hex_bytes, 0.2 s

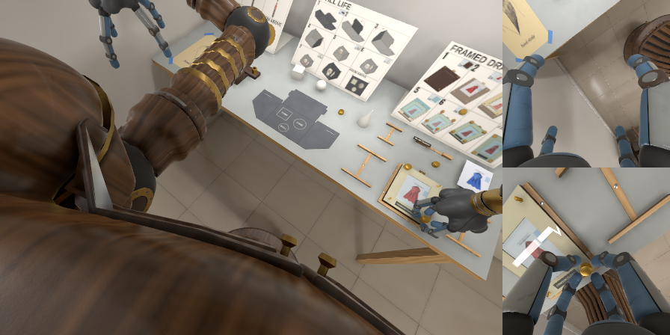R 591 698 140, 0 100 0, -57 0 -82, 34, tips 0 -27 179, 26 0 179, 0 27 179, -27 0 179. L -359 417 644, 0 100 0, 89 0 -45, 195, tips 0 110 179, 110 0 179, 0 -110 179, -110 0 179. Base. Camera 735, 0 90 43, 100 0 0

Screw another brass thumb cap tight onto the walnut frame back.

8048027FD7F88033BED37800800800800800800800800800800800800800800800800800800000800800800800800800800800800800800800800800800
